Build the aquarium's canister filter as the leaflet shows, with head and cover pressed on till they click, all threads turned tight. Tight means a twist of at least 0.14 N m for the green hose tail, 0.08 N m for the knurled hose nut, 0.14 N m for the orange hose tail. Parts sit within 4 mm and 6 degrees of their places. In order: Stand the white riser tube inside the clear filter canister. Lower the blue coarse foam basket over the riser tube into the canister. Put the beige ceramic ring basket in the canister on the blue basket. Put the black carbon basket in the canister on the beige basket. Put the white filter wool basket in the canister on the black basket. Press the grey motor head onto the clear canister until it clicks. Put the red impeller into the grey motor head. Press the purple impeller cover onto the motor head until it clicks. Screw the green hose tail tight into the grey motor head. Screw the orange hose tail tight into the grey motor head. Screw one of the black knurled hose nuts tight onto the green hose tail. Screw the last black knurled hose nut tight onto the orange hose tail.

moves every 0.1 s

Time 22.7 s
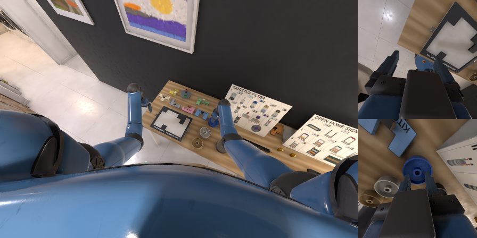C562 R574723365500600500589500546040e563635291 L433694371500600500599500488094e443642292

R499515500
R499516500
R500514500
R500508500
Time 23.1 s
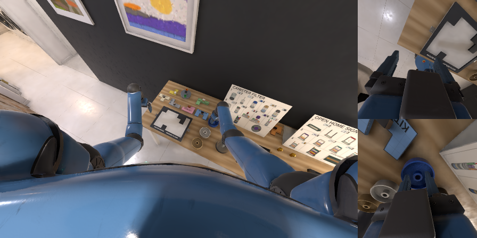C562 R574729365500600500589500546040e563632296 L433694371500600500599500488094e443642292

hold
hold
R500500500500500500497
R500500500500500500496
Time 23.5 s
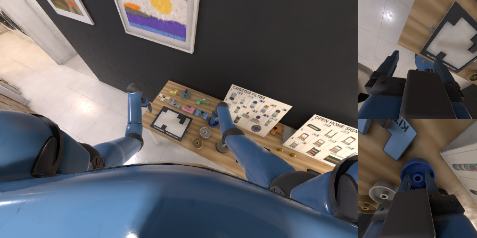C562 R574730365500600500589500546040e563631296 L433694371500600500599500488094e443642292

hold
R500500500500500500497
hold
R500499500500500500497
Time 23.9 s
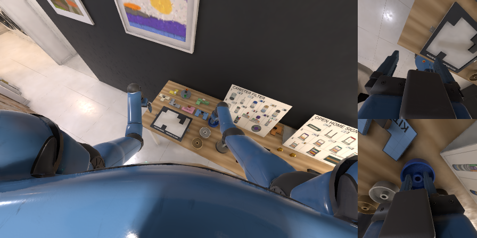C562 R574730365500600500589500546030e563631296 L433694371500600500599500488094e443642292

hold
R500500499500500500497
hold
R500500500500500500497
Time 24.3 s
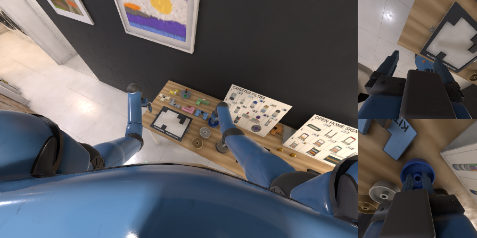C562 R574730365500600500589500546025e563631296 L433694371500600500599500488094e443642292

hold
R500499500500500500497
hold
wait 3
R500489499
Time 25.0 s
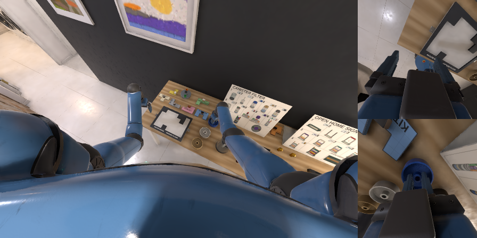C562 R574730365500600500589500546023e563631296 L433694371500600500599500488094e443642292

R501477497500500500497
R502468491
R503461485
R504456480
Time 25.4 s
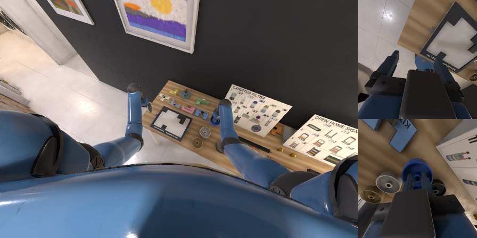C562 R575716362500600500589500546023e562639285 L433694371500600500599500488094e443642292

R506452473
R508452465
R510456458
R511464452
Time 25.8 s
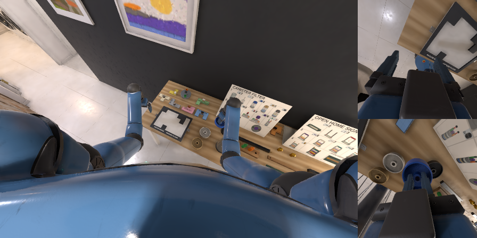C562 R578696347500600501589500546022e561645269 L433694371500600500599500488094e443642292

R512474446
R512485442
R511497441499501500497
R509505448499501500496
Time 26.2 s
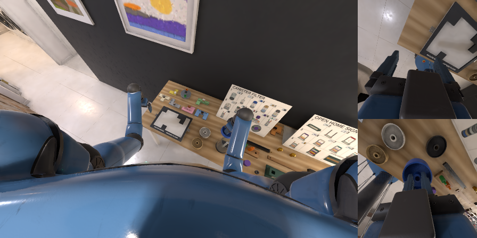C562 R583689327500600501589500546022e558650250 L433694371500600500599500488094e443642292

R507507461499500500508
R504506477
R502503490
R501501498500500500508
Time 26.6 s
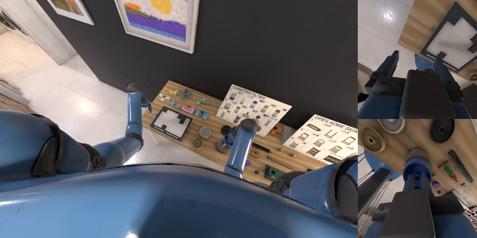C562 R585691312500600500589500545020e554650241 L433694372500600500599500488094e443642293

hold
hold
hold
hold
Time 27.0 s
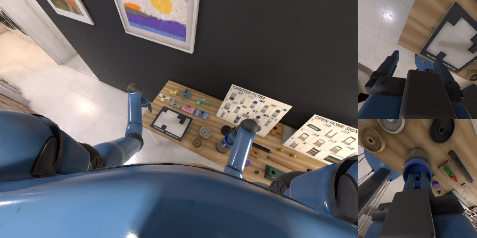C562 R585691312500600500589500545020e554650240 L433694371500600500599500488094e443642292

hold
R500507500
R500515500
R500519499
